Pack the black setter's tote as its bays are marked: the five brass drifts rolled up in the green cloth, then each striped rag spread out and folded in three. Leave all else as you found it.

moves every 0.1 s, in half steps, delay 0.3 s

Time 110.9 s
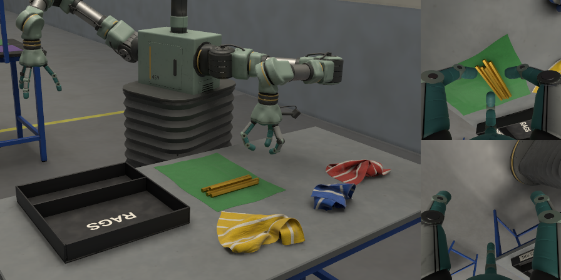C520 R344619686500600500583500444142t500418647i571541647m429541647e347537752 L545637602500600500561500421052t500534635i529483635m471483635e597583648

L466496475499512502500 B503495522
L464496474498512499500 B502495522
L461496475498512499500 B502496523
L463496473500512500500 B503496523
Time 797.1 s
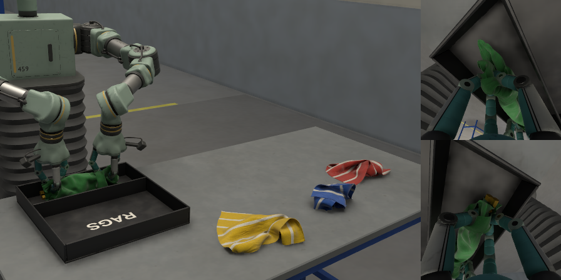C520 R394655562490598514449483585010t500478645i499502644m485504644e335579578 L430655583490599514551517416003t500510647i501496647m488493642e449581643

R507492490488502490500 L507494493488500490500
R505492492488502490500 L507494493489498491500
R505492492489500491500 L506494494489500491500
R504492493491500492500 L505494496491500492500
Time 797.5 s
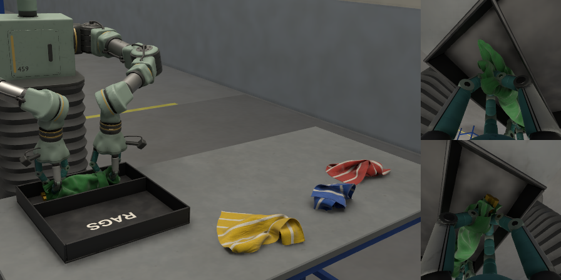C520 R395655561494599508449490585010t500478645i499502644m485504644e333579578 L431655581494599508552510415003t500510647i501496647m488493642e450580644

R503492495492500495500 L504494498493500493500
R501494498493500496500 L503494499
L502494501497500498500
R497492501
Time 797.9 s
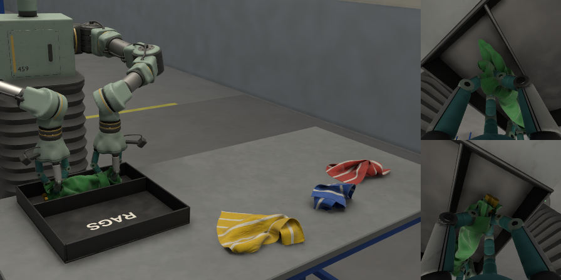C520 R396655559498600503449497586010t500478645i499502644m485504644e331579577 L432655579499600502552503415003t500510647i501496647m488493642e451580645

hold
hold
hold
hold
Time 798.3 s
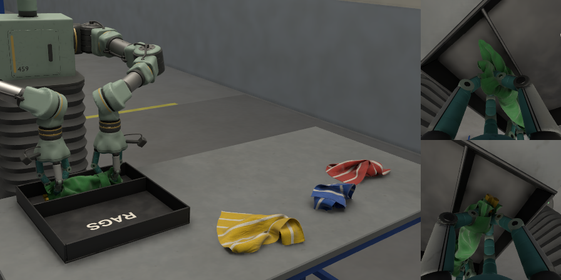C520 R397655558500600500448500586010t500478645i499502644m485504644e330579577 L433655578500600500552500414003t500510647i501496647m488493642e451580645

R496494502 L499496504
L499498504
R496496502
R496498502 L499500504
R497500501 L499500504
L498500503
R496498502 L498500503
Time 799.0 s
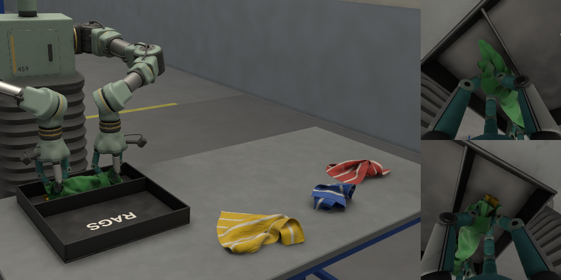C520 R397655558500600500448500586010t500478645i499502644m485504644e330579577 L433655578500600500552500414003t500510647i501496647m488493642e451580645

R496498502 L498502503
R496500502 L499502504
L499502504
R498494503 L498494503
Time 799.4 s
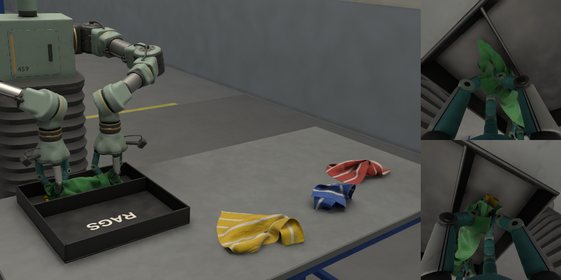C520 R397656558500600500448500586010t500478645i499502644m485504644e330579577 L433656578500600500552500414003t500510647i501496647m488493642e451581645

hold
hold
hold
hold
hold
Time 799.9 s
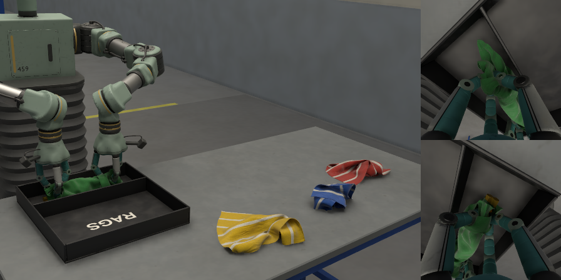C520 R397656558500600500448500586010t500478645i499502644m485504644e330580577 L433656578500600500552500414003t500510647i501496647m488493642e451581645

L499494504
R499492502
R499494502
R499496502
R496498502
R496498502
R496498502
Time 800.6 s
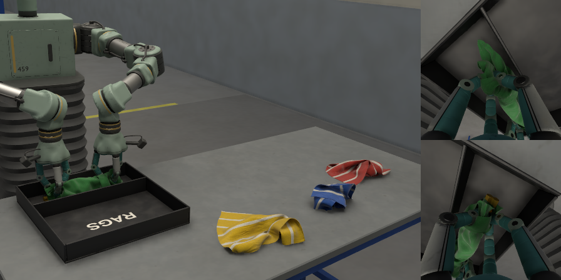C520 R397656558500600500448500586010t500478645i499502644m485504644e330580577 L433656578500600500552500414003t500510647i501496647m488493642e451581645

R496500502
R498500503
R498500503
R498498503
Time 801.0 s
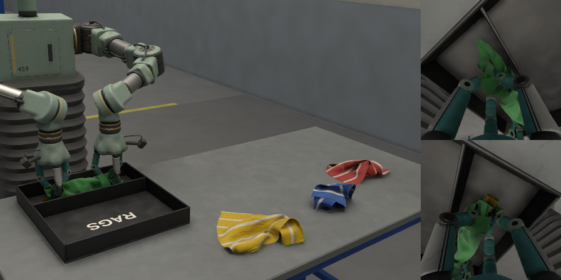C520 R397657558500600500448500586010t500478645i499502644m485504644e330580577 L433656578500600500552500414003t500510647i501496647m488493642e451581645

R498500503
hold
R496500502
R497502501
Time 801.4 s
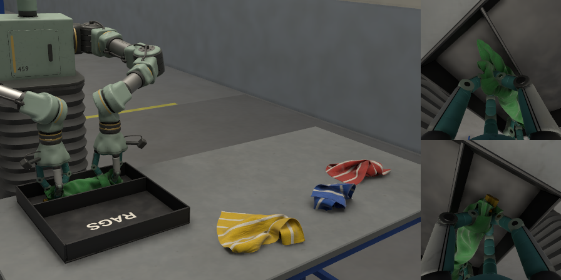C520 R397658558500600500448500586010t500478645i499502644m485504644e330581577 L433656578500600500552500414003t500510647i501496647m488493642e451581645

R497502501
R498502503
R498502503
R498502503
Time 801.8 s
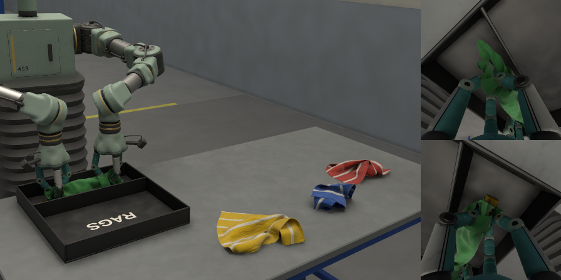C520 R397659558500600500448500586010t500478645i499502644m485504644e330581577 L433656578500600500552500414003t500510647i501496647m488493642e451581645

R498494503
R498492503
hold
hold
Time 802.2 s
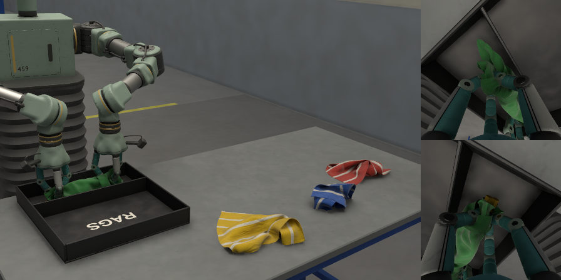C520 R397659558500600500448500586010t500478644i499502644m485504644e331582577 L433656578500600500552500414002t500510647i501496647m488493642e451581645

hold
hold
hold
hold
R499496502 L498498503t500475484i473520473m520512487
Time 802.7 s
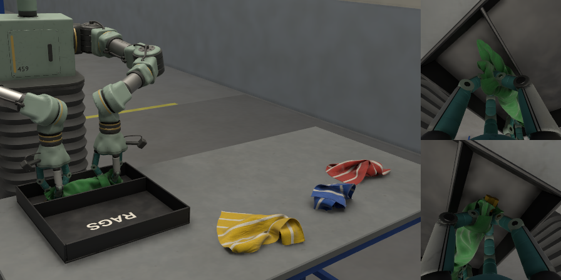C520 R397659558500600500448500586010t500478645i500502644m485504644e331582577 L433656578500600500552500414002t500510647i501496647m488493642e451581645

R498502503500500500500t500521490i476484477m527489482 L498500503t500484491i484513485m514508494
R498502503t500517493i484489486m521492488 Lt500497497i502503496m505503501
Rt500509498i502499497m508500497 Lt500503500i511498500m500500505
Rt500503502i516507503m499505502 Lt500504500i511498500
Rt500499501i520509502m495507502 Lt500505500i511496500m496499504
Rt500498501i521509502m492506502 Lt500504500i509497500m494498503
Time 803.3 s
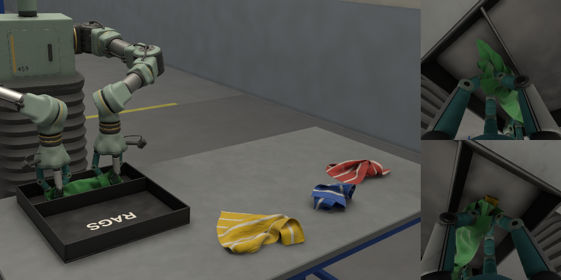C520 R397659558500600500448500585010t500478645i500502644m485504644e331582577 L433656578500600500552500415003t500510647i502495647m489493643e451581645

Ri512506501m493505501 Lt500503499i505498500m493497503
Ri503502501m496502501 Li500499500m492498502
Rt500497500i501501501m497501500 Lt500502498i500499500m489496502
Rm499500500 Lt500501499m489496501
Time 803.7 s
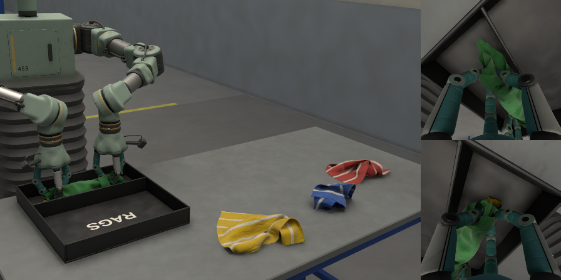C520 R397659558500600500448500586026t500477647i517510646m483511646e331582577 L433656578500600500552500415016t500518648i515492646m490493646e451581645

Rt500496500i503502500m497501500 Lt500503500i503498500m488495501
Rt500497500 Lm489496501
Lm492496501
hold
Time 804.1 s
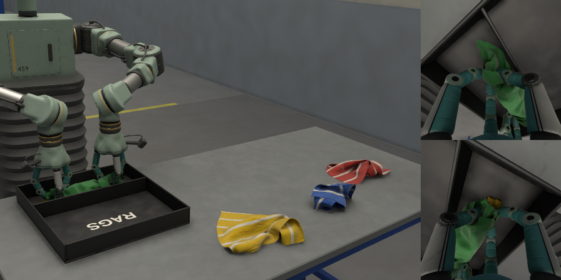C520 R397660558500600500448500586035t500474647i522513647m478513647e331582577 L433656578500600500552500415024t500521646i517490646m482490646e451581645

Rt500497500i503502500m497502500 Lt500503500i503498500m495497500
Lm497498500
Lm501500500
Lm505502499
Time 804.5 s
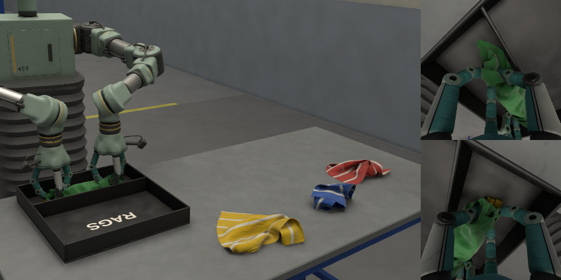C520 R397660558500600500448500586040t500472647i524514647m476514647e331582577 L433656578500600500552500415033t500522646i519489646m475486647e451581645

Lt500498500i497502499
Lt500494498i492505497m507504497
Rt500498500i501501500m498501500 Lt500493498i490506497m508504497
Lt500497499i495503498m505502498
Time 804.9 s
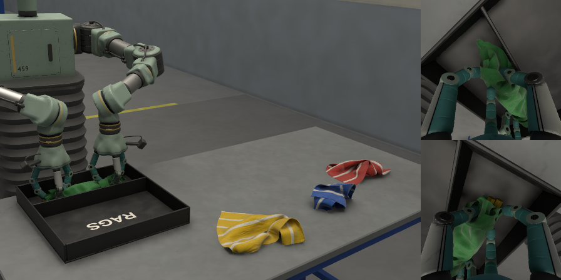C520 R397660558500600500448500586046t500469647i527516647m473516647e331582577 L433656578500600500552500415036t500525646i522487646m475486647e451581645

Lt500504501i504498501m499499501
Lt500508502i509495503m495497503
Li509495503
hold
